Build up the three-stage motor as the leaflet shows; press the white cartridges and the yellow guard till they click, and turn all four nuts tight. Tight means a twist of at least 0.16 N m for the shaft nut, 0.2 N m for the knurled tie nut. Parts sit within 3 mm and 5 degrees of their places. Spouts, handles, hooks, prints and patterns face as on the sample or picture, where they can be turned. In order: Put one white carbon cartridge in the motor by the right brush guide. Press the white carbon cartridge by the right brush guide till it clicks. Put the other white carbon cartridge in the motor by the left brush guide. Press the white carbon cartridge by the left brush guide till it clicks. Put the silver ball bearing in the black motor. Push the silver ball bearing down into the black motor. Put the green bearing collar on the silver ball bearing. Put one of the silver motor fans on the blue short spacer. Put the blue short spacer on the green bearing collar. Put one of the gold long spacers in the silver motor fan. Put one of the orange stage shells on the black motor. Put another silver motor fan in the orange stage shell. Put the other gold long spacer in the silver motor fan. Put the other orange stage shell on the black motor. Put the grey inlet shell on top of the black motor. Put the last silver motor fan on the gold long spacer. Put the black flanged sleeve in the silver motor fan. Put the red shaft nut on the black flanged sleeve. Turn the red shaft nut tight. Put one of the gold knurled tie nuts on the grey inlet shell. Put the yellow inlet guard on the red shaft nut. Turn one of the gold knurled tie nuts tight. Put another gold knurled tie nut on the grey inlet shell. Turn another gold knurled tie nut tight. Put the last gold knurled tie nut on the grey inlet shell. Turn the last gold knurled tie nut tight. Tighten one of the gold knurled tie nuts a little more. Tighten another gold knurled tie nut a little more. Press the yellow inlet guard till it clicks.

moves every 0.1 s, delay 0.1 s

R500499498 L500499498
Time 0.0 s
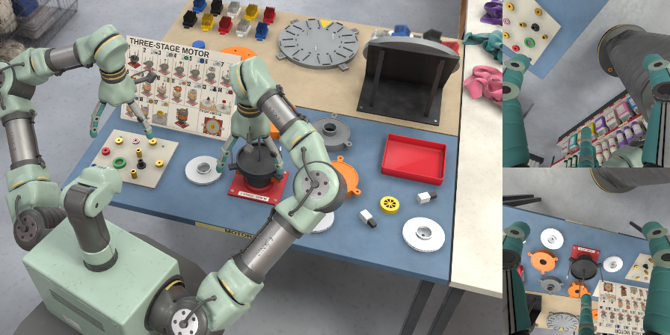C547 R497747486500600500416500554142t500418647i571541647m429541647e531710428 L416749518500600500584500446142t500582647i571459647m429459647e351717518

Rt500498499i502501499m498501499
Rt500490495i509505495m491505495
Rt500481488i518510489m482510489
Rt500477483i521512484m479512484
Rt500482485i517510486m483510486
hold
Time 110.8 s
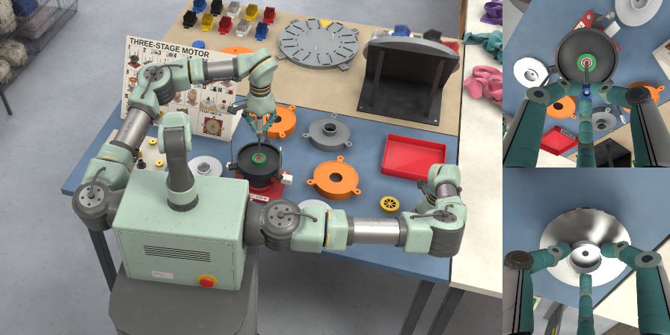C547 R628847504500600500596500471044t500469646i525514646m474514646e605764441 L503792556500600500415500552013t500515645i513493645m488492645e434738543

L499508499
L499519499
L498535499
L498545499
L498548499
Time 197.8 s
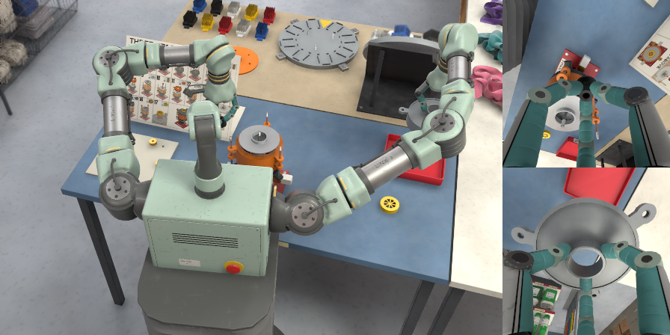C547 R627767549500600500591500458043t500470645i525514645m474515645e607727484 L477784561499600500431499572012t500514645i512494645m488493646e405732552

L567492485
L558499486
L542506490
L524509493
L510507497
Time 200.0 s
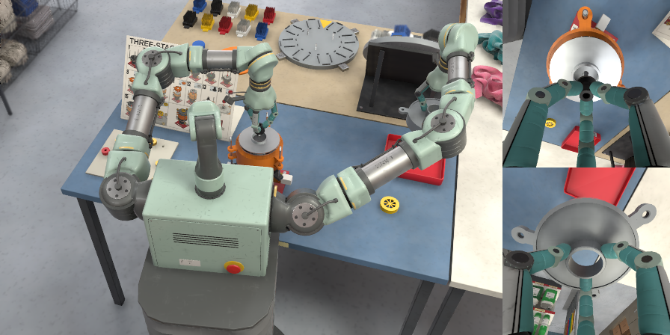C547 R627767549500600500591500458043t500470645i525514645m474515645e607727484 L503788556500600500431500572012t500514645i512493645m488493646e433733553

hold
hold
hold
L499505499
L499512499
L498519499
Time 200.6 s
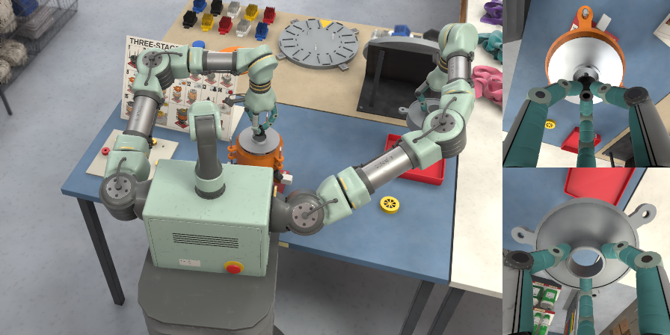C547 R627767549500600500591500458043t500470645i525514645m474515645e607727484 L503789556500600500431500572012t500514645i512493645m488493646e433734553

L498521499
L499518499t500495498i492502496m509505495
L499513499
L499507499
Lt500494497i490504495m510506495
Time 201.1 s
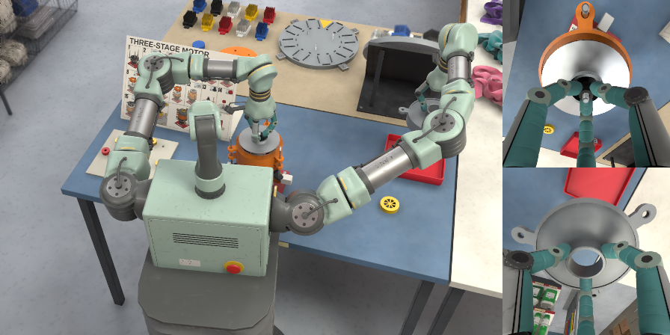C547 R627767549500600500591500458043t500470645i525514645m474515645e607727484 L503796556500600500431500572013t500514645i512493645m488493646e433739554

Lt500493497i489505495m511507495
Lt500491496i488505494m512507493
hold
hold
L499502499500499500500t500496498i494503497m506504497
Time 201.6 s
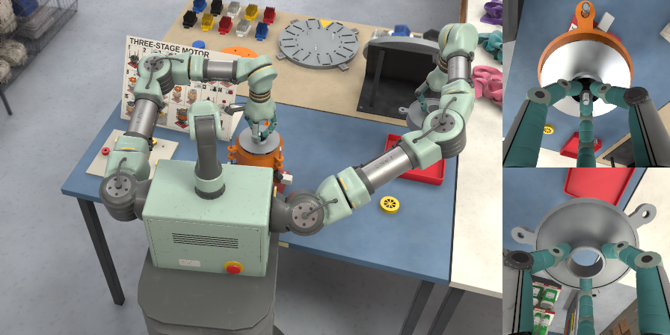C547 R627767549500600500591500458043t500470645i525514645m474515645e607727484 L503797556500600500431500572012t500514645i512493645m488493645e433739554

L499500499t500501500i499500500m500500501
L499492499t500502500i501499500m499499500
L497481499t500503500i502498500m497499500
L491465501t500504500i503498500m496498500
L482454503t500508500i507496500m492496500
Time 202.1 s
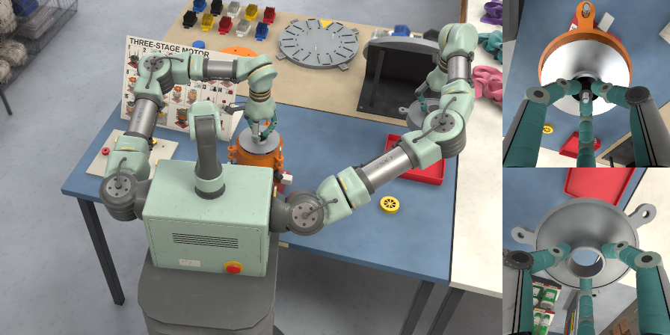C547 R627767549500600500591500458043t500470645i525514645m474515645e607727484 L503795556500600500430500572016t500516646i514492646m486492646e433738554

L464462507t500512501i511494501m489493501
L447479511500499500500t500511501i510494501m490494501
L435497514499498500500
L431507516499498500500
L431513516499498500500
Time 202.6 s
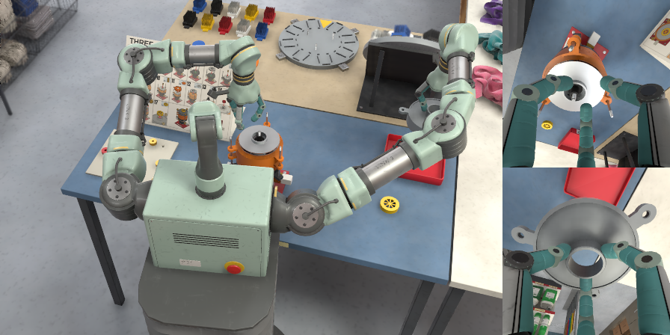C547 R627767549500600500591500458043t500470645i525514645m474515645e607727484 L486784560500600500429500571043t500530647i525485646m474485647e413731552

L433517516500498500500
L434522515500497501500
L435525514
L436528514500498501500
L436529515500498500500
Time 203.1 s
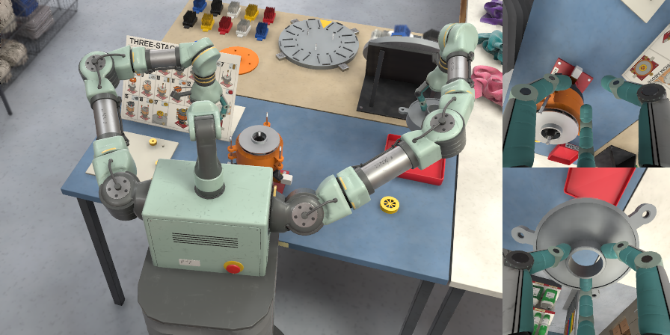C547 R627767549500600500591500458043t500470645i525514645m474515645e607727484 L462791566500600500427500569044t500530647i526485646m474485647e394736550

L436528515500497500500
L436528515
L436528514500497500500
L436528515
L436529514501498500500
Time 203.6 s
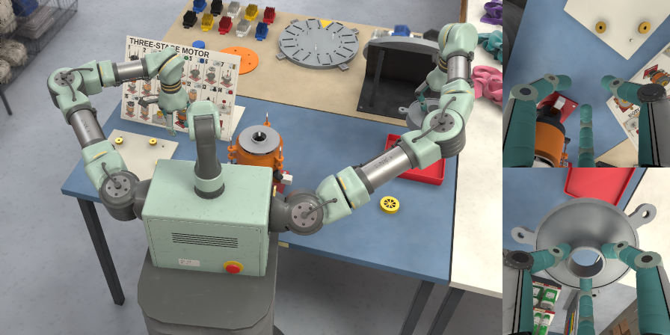C547 R627767549500600500591500458043t500470645i525514645m474515645e607727484 L437803573500600500425501566044t500530647i526485646m474485647e373744543

L436529515501498501500
L436529515501497501500
L436528515
L436528515500497500500
L436528515
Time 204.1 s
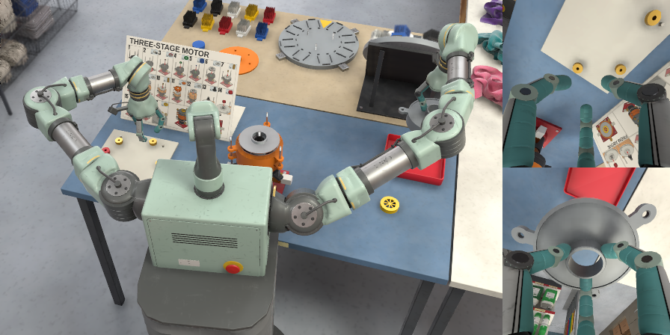C547 R627767549500600500591500458043t500470645i525514645m474515645e607727484 L411815579500600500423500564044t500530647i526485646m474485647e358751533

L436529514500497500500
L436529514
L437528514500497500500
Rt499536480i463476472 L440526514
L450522511500498501500
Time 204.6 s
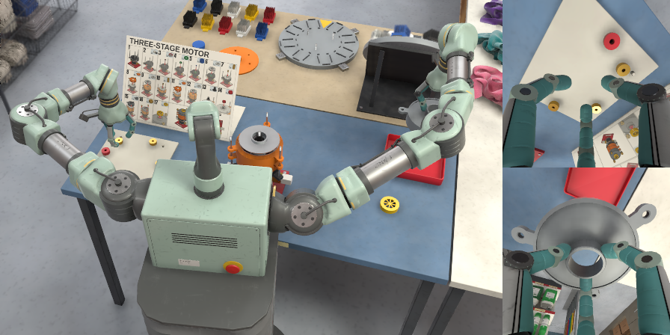C547 R627767549500600500591500458043t500470645i525514645m474515645e607727484 L386827585501600500421501561044t500530647i526485646m474485647e350758525

L463516508501498501500
Rt499536480m544471461 L478509504
hold
hold
hold
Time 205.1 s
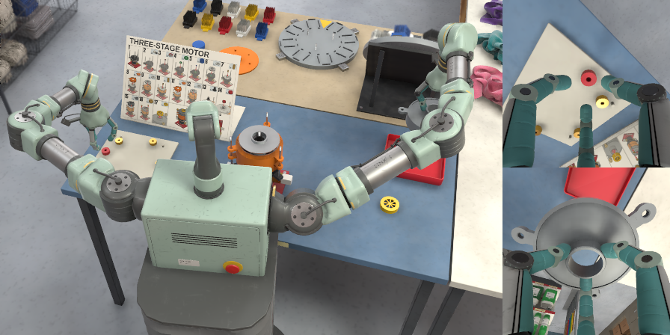C547 R627767549500600500591500458043t500470645i525514645m474515645e607727484 L371834588500600500419500559044t500530647i526485646m474485647e348761523

hold
hold
hold
L502498499
hold
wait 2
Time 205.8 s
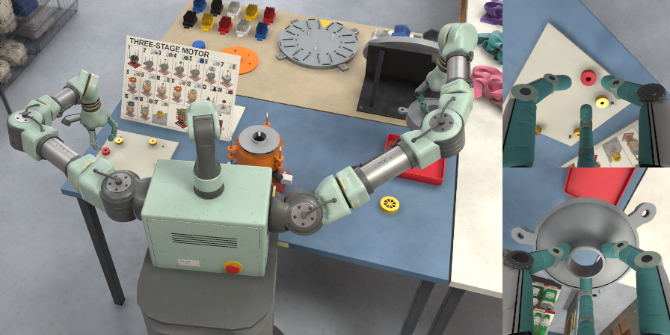C547 R627767549500600500591500458043t500470645i525514645m474515645e607727484 L371834588500600500419500559044t500530647i526485646m474485647e348761523

hold
L501508502500509500500
L502518505500517500500
L502529505500518500500
L501533503
L501529500
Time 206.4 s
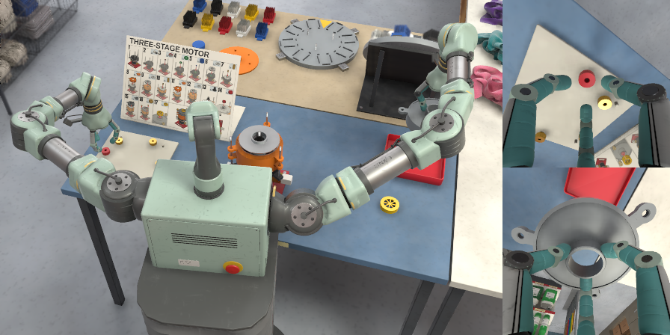C547 R627767549500600500591500458043t500470645i525514645m474515645e607727484 L372838590500600500428500569044t500530647i526485646m474485647e349763525

L500521499
L500511498
Rt499536480i462478472m543471461
hold
L499499499
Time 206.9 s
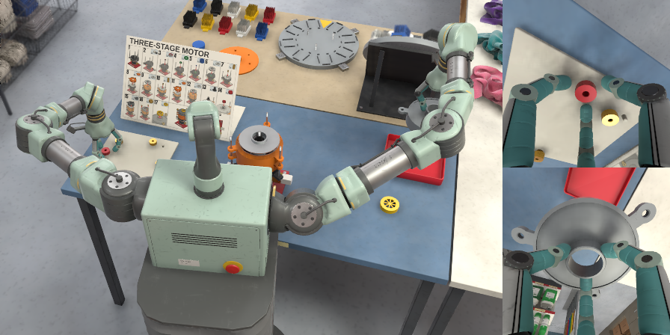C547 R627767549500600500591500458043t500470645i525514645m474515645e607727484 L372847590500600500431500572044t500530647i526485646m474485647e351767526

L499499499
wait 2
Lt500496500i497502500m504502500
L500499499500499500500t500492500i493504500m507504500
Lt500496499i494503498m506504498
Lt500498500i498501500m503502500
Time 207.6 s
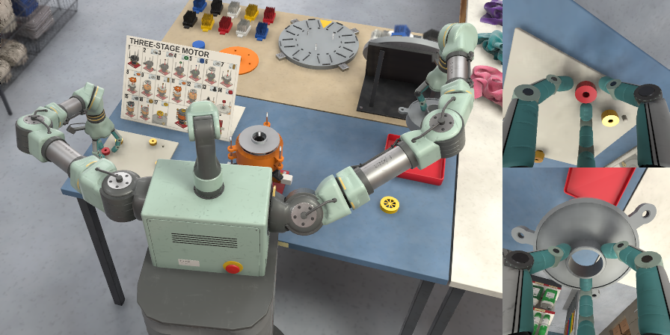C547 R627767549500600500591500458043t500470645i525514645m474515645e607727484 L372847590500600500430500572035t500525647i522487647m478487647e350767526

Lt500496500i496502500m504502500
Lt500496501i498501501
Rt499536480m543471462 Lt500496500i497502500m503502500
L500497499t500496499i495503498m506503498
L501488499t500491496i488507494m513507494e501492501
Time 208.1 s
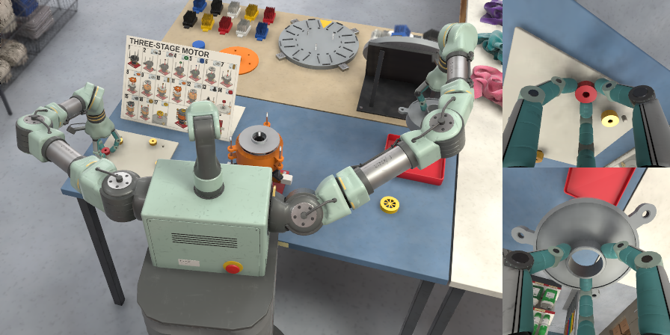C547 R627767549500600500591500458043t500470645i525514645m474515645e607727484 L372847590500600500430500571026t500521647i519489646m482490647e351767526

L505477498t500486493i482511490m519511489
L520466493500498500500i484509491m517510490
L537460489500496500500t500488494i485509492m516509491
L552460485500493500500t500488494i484509491
L560461483500492500500t500487494i483510491m518510490
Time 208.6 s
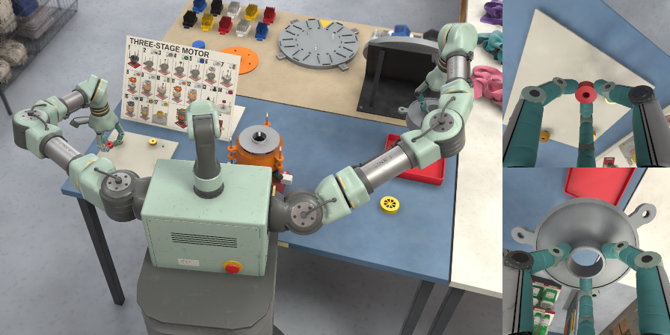C547 R627767549500600500591500458043t500470645i525514645m474515645e608727484 L379837588500600500428500570022t500519646i517490645m484491646e350762525

L563463482500491500500i483510490
L564464481499491500500
L564464482499491499500
L564464481499491499500
L564464482500490499500e529482524
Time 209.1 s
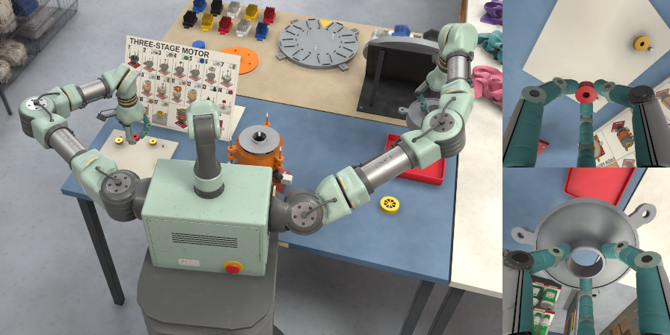C547 R627767549500600500591500458043t500470645i525514645m474515645e608727484 L405823582500600500420500560022t500519646i516490645m484491646e355756531

L564464481500490500500
L564464482500490500500
L564465481500491500500
L563465482500491499500
L563465481500491499500
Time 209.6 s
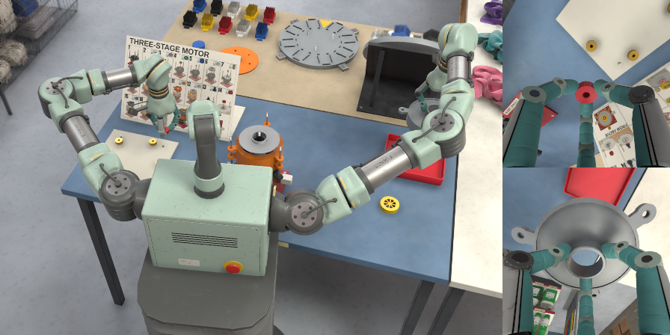C547 R627767549500600500591500458043t500470645i525514645m474515645e608727484 L431809575499600500413499549022t500519646i516490645m484491646e368749540

L563464482500491499500
L563464481500491500500
L563464482500491500500
L563465482500491500500
L564467481500491499500
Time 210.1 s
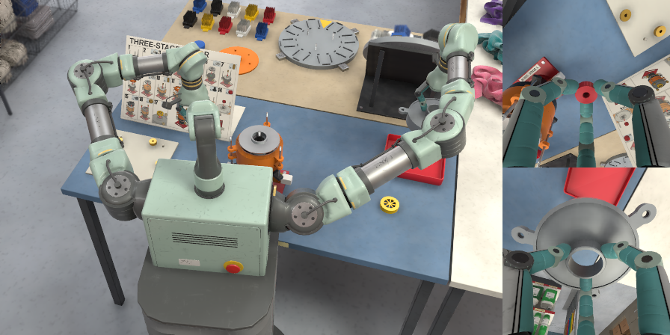C547 R627767549500600500591500458043t500470645i525514645m474515645e608727484 L457794569499600501407499537022t500519646i516490645m484491646e387741549

L566471481500491499500
L567477480500490499500
L569484480500491499500i483511490m519510489
L569490480500491500500
L567496480500491500500
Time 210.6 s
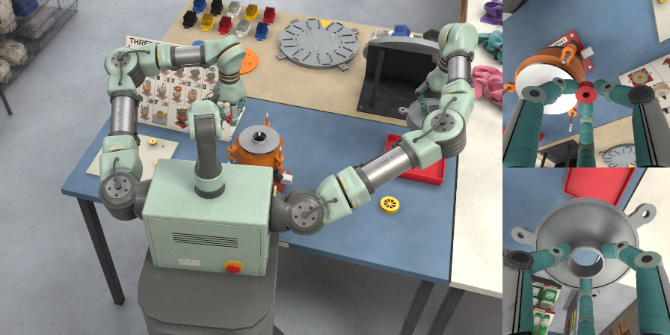C547 R627767549500600500591500458043t500470645i525514645m474515645e608727483 L485785561500600500403500525022t500519646i516490645m484491646e413734554

L553503484500492500500
L536508488
L518508494500497499500
hold
hold
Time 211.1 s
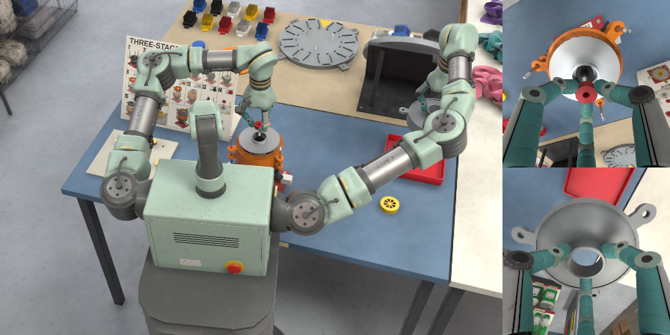C547 R627767549500600500591500458043t500470645i525514645m474515645e608727483 L503787557499600500401499516022t500519646i517491645m484491646e433735553

L498500499500500499500
L499499498
hold
Rt499536480i463477473 L499500498500491501500
L498502497499474502500
